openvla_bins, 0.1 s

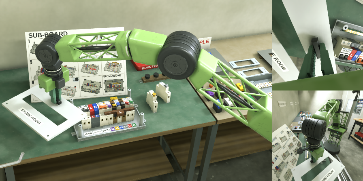R -311 44 1627, -4 79 62, 67 -44 60, 13. Base. Camera 1165, 5 -79 -61

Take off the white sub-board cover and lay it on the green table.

117 142 132 127 144 141 0 128 128 128
